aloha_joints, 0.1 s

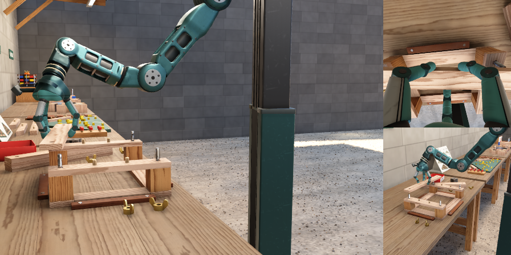R joints -20 33 81 30 -88 134, 545 227 148, 1 0 -100, -30 -95 0, 61, tips 0 -36 151, 30 17 151, -40 23 153. Torso joints 783. Base. Camera 173 1365 306, -2 -99 -13, -100 2 0
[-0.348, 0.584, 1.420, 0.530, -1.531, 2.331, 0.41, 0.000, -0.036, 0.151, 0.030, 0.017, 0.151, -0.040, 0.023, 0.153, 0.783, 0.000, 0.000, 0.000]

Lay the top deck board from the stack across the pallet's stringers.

[-0.398, 0.615, 1.364, 0.551, -1.530, 2.291, 0.31, 0.000, -0.029, 0.150, 0.021, 0.012, 0.149, -0.019, 0.011, 0.147, 0.783, 0.000, 0.000, 0.000]
